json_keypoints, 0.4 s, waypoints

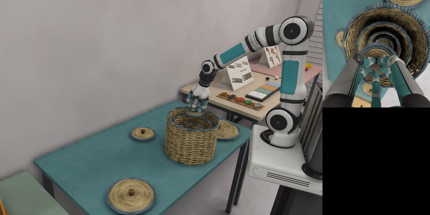R 468 -171 1034, 21 -9 -97, -50 85 -19, 17, tips 0 -16 146, 15 -4 146, 9 13 146, -11 13 146, -17 -5 146. Base. Camera 251 1093 1621, 28 -86 -43, -94 -34 7
{"arm": {"points": [443.1, -160.5, 1150.8, 477.7, -186.8, 1037.4, 459.2, -155.5, 1030.5], "thumb": [0.0, -16.4, 145.6], "index": [14.8, -4.2, 146.1], "middle": [9.2, 13.2, 145.6], "ring": [-10.5, 13.4, 146.4], "little": [-16.8, -5.2, 146.3]}, "base": [0.0, 0.0, 0.000]}

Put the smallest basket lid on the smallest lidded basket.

{"arm": {"points": [443.2, -159.4, 1068.0, 474.0, -179.9, 953.3, 462.7, -160.6, 949.0], "thumb": [0.0, 5.4, 131.0], "index": [-13.2, 4.4, 125.1], "middle": [-10.3, -10.2, 123.6], "ring": [9.1, -13.0, 123.0], "little": [14.3, 3.7, 124.2]}, "base": [0.1, -0.2, 0.000]}
